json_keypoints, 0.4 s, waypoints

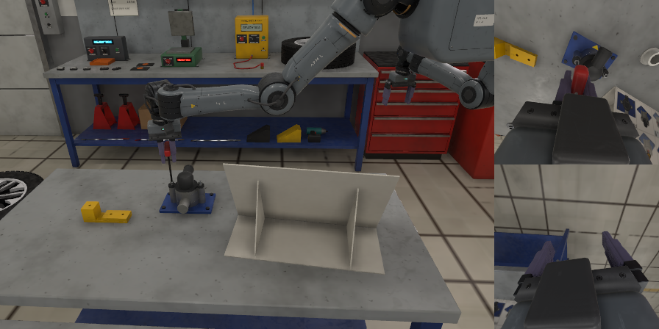R 527 -170 1046, 9 1 -100, 0 -100 -1, 94. L 204 782 1035, 1 0 -100, 2 -100 0, 22. Base. Camera -866 709 1554, 87 -14 -47, -17 -98 -2
{"right": {"points": [515.9, -171.7, 1165.4, 527.0, -113.1, 1046.7, 527.0, -227.1, 1045.1]}, "left": {"points": [203.1, 782.4, 1154.9, 204.4, 761.4, 1035.0, 203.6, 803.0, 1034.9]}, "base": [0.0, 0.0, 0.000]}

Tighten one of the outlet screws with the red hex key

{"right": {"points": [516.1, -171.6, 1165.2, 527.2, -113.0, 1046.5, 527.2, -227.0, 1044.9]}, "left": {"points": [203.7, 782.6, 1155.2, 195.7, 776.2, 1035.3, 211.6, 788.3, 1035.2]}, "base": [0.4, -0.1, 0.000]}
